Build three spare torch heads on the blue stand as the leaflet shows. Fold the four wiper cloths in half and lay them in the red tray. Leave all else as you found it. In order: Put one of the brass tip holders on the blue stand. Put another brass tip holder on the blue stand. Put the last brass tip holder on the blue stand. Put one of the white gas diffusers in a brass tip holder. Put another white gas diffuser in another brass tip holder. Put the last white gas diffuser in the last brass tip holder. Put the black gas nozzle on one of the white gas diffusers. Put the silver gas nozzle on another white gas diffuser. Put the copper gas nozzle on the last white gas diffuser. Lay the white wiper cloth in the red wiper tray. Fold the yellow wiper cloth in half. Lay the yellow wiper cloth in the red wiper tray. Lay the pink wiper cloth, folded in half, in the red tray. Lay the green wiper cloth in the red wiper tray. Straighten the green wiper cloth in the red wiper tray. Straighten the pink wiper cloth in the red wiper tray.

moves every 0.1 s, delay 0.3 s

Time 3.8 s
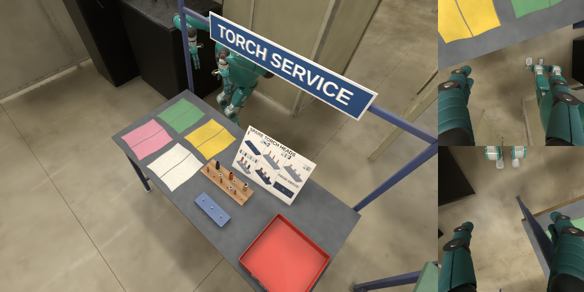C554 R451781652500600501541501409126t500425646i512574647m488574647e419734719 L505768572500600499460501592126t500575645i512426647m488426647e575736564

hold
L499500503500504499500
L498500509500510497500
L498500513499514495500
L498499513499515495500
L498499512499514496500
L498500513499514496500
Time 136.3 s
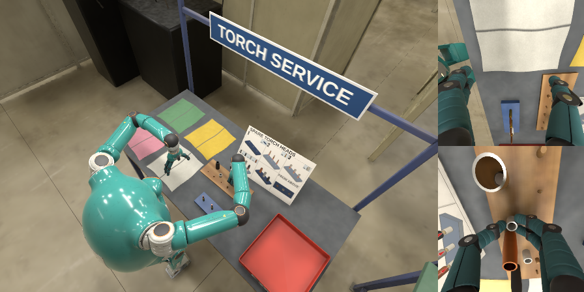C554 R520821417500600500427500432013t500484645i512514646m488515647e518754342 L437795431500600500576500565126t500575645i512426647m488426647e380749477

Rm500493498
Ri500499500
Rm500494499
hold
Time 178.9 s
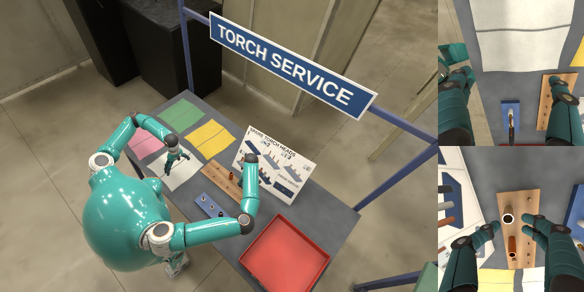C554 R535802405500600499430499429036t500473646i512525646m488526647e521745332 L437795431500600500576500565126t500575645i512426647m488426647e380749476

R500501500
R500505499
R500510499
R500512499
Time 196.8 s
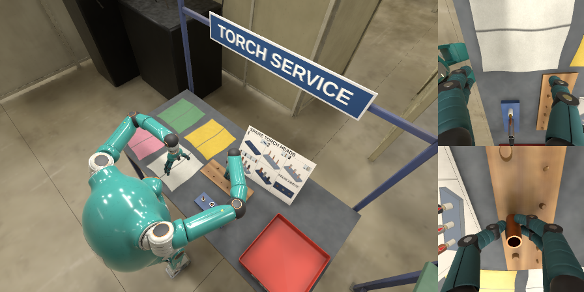C554 R516818424500600500430500429015t500484644i512513645m488520647e514753349 L437795431500600500576500565126t500575645i512426647m488426647e380749476

R500489500
R500479500
R497475498
R494477495
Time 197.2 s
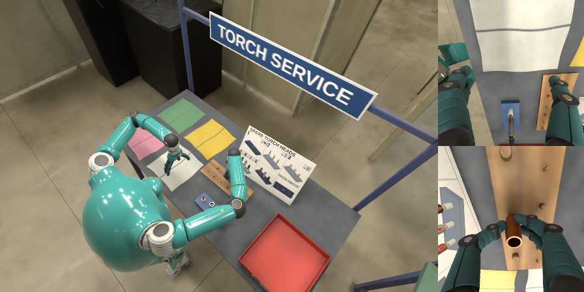C554 R515816424500600500430500429015t500484645i512513645m488520647e515752349 L437795431500600500576500565126t500575645i512426647m488426647e380749476

R490480491
R487483488
R484486487
R483488486
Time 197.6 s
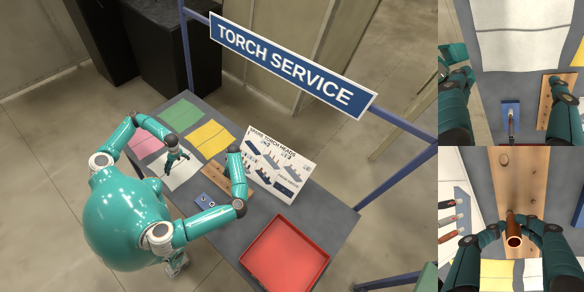C554 R514807422501600500430500429015t500484645i512513645m488520647e515748348 L437795431500600500576500565126t500575645i512426647m488426647e380749476

R483491485e505493488
R482493484e504493488
R482494484
R482493484
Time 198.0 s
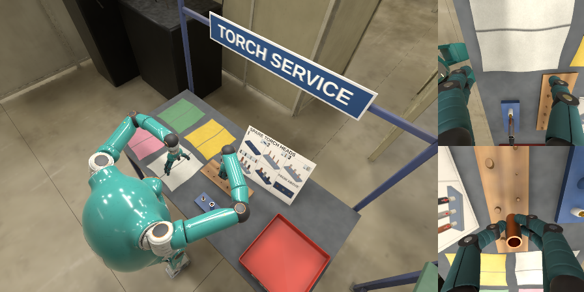C554 R506801415501600500430501429015t500484645i512513645m488520647e518745341 L437795431500600500576500565126t500575645i512426647m488426647e380749476

R481495484
R481495485
R482496484
R482496484
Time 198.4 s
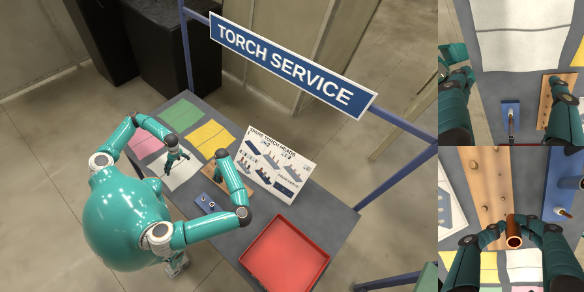C554 R497798408501600500430500429015t500484645i512513645m488520647e519743337 L437795431500600500576500565126t500575645i512426647m488426647e380749476

R482497484
R481498483
R481498483
R482498484
